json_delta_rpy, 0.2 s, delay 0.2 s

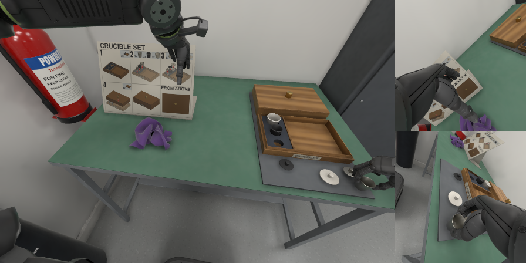R 421 -448 38, 0 0 -100, 56 83 0, 26, tips 13 19 104, 20 57 105, 6 58 105, -8 34 52, -17 33 47. L 556 117 270, 0 0 -100, -100 0 0, 81, tips 13 10 103, 18 -89 104, 3 -90 105, -11 -90 102, -24 -88 86. Base. Camera 133 11 475, 69 11 -72, 15 -99 0

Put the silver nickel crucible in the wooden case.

{"right": {"position": {"x": -0.1, "y": -0.1, "z": 6.4}, "grip": 0.14, "ring": {"ring_x": 0.1, "ring_y": -0.1, "ring_z": -1.3}, "little": {"little_x": -0.2, "little_y": 0.0, "little_z": -1.0}}}
